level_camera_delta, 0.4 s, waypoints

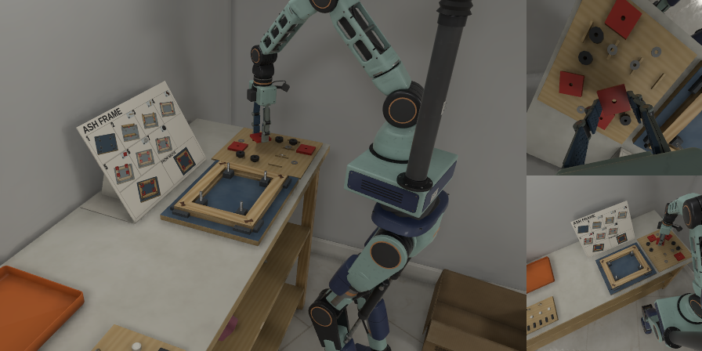R 15 697 1501, -1 100 0, 46 0 -89, 57. Base. Camera 772, 2 50 86, 100 -4 0

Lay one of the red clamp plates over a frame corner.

R465475431500472499492 B500500500
